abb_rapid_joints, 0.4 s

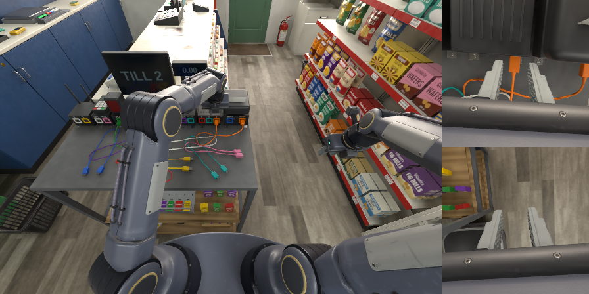R joints -3 1 -26 110 -13 43 -19, 415 -383 1010, 34 1 -94, 1 -100 0, 31. L joints -30 56 -16 57 -14 56 25, 662 20 980, 34 0 -94, 0 -100 0, 32. Torso joints 498. Base. Head 0 52. Camera 48 -1 1505, 62 0 -79, 0 -100 0
T_ROB_R: MoveAbsJ [-3.3,1.4,-25.8,110.2,-12.9,42.9,-19.0], vmax, fine, tool0;
T_ROB_R: g_MoveTo 31.0;
T_ROB_L: MoveAbsJ [-29.8,56.4,-15.9,57.0,-14.3,56.2,25.2], vmax, fine, tool0;
T_ROB_L: g_MoveTo 31.7;
Set_torso [498.3];
Set_base [0.0,0.0,0.0];
Set_head [-0.1,51.7];

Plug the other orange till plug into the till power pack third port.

T_ROB_L: MoveAbsJ [-29.1,58.9,-16.4,60.6,-14.7,49.9,26.5], vmax, fine, tool0;
T_ROB_L: g_MoveTo 25.7;
Set_head [-0.2,51.5];
